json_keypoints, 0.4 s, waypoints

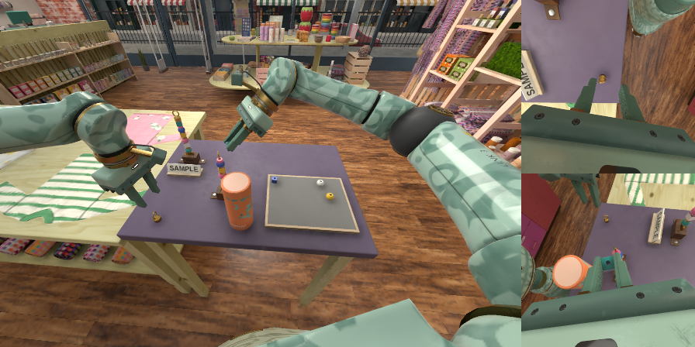R 522 -30 1198, -9 71 -70, 99 13 0, 19. L 460 198 1114, -1 0 -100, -87 49 1, 38. Base. Camera 117 -19 1472, 70 -16 -70, -23 -97 0
{"right": {"points": [532.6, -115.5, 1281.5, 502.7, -32.4, 1197.9, 541.4, -27.4, 1198.1]}, "left": {"points": [461.3, 198.2, 1234.4, 434.9, 212.2, 1114.6, 485.3, 183.5, 1114.2]}, "base": [0.0, 0.0, 0.000]}

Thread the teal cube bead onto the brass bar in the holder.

{"right": {"points": [539.0, -93.8, 1281.5, 511.3, -10.5, 1197.9, 545.2, -6.1, 1198.1]}, "left": {"points": [461.4, 198.5, 1234.3, 435.0, 212.5, 1114.5, 485.4, 183.8, 1114.1]}, "base": [-0.1, 0.1, 0.000]}
